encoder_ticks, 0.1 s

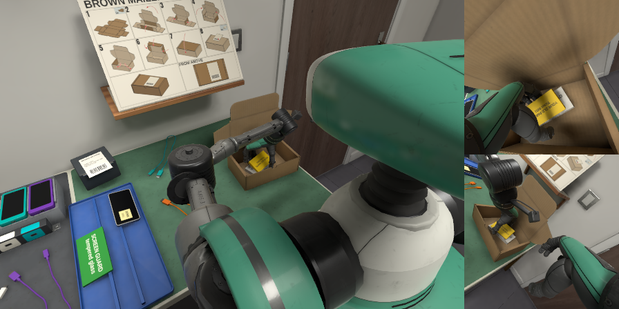R joints 79 95 -68 121 99 -46 -8, 465 -312 1023, 15 9 -98, 84 52 17, 66, tips 15 6 124, 24 87 126, 7 87 126, -10 40 66, -21 39 60. L joints 88 0 -91 76 53 -91 100, 514 -105 891, -13 -5 -99, -91 -38 14, 62, tips 15 -9 124, 21 -83 125, 3 -89 126, -12 -85 122, -28 -89 109. Torso joints 250. Base. Camera -72 279 1502, 70 -32 -64, -43 -90 -2
2944,3127,1278,3422,3173,1523,1962,66,15,6,124,24,87,126,7,87,126,-10,40,66,-21,39,60,3045,2047,1010,2912,2647,1008,3183,62,15,-9,124,21,-83,125,3,-89,126,-12,-85,122,-28,-89,109,250,0,0,2048

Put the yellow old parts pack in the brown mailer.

2944,3128,1278,3422,3173,1523,1962,66,15,6,124,24,87,126,7,88,125,-10,40,66,-22,39,59,3071,2052,1040,2934,2666,971,3175,61,15,-10,124,21,-82,125,4,-86,125,-12,-85,122,-28,-88,109,250,0,0,2048
